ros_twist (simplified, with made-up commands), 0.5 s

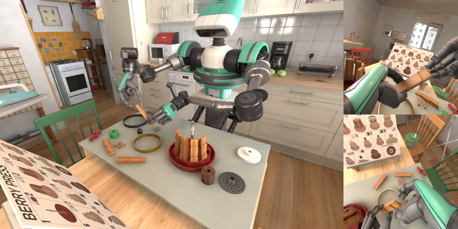R 544 -98 314, -19 57 -80, 76 -43 -49, 32, tips 15 23 124, 24 70 125, 6 70 125, -10 40 66, -21 39 60. L 515 -35 234, 76 -43 -49, -62 -72 -32, 22, tips 16 -30 123, 23 -67 125, 6 -68 125, -10 -43 56, -22 -42 51. Base. Camera 902 507 595, -62 -64 -45, -71 71 -3

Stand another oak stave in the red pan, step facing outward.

right_twist: {linear: {x: -0.006, y: 0.018, z: -0.022}, angular: {x: 0.01, y: 0.00, z: -0.01}}
right_gripper: {position: 0.016}
right_thumb: {thumb_x: -0.002, thumb_y: 0.012, thumb_z: 0.000}
right_index: {index_x: 0.000, index_y: -0.018, index_z: 0.000}
right_middle: {middle_x: 0.000, middle_y: -0.017, middle_z: 0.000}
right_ring: {ring_x: 0.000, ring_y: 0.000, ring_z: 0.000}
right_little: {little_x: 0.000, little_y: 0.000, little_z: 0.000}
left_twist: {linear: {x: 0.000, y: 0.000, z: 0.000}, angular: {x: 0.00, y: 0.00, z: 0.00}}
left_gripper: {position: 0.008}
left_thumb: {thumb_x: 0.002, thumb_y: -0.010, thumb_z: -0.004}
left_index: {index_x: 0.000, index_y: 0.006, index_z: -0.002}
left_middle: {middle_x: -0.001, middle_y: 0.005, middle_z: -0.001}
left_ring: {ring_x: 0.000, ring_y: 0.000, ring_z: 0.000}
left_little: {little_x: 0.000, little_y: 0.000, little_z: 0.000}
cmd_vel: {linear: {x: 0.000, y: 0.000}, angular: {z: 0.000}}
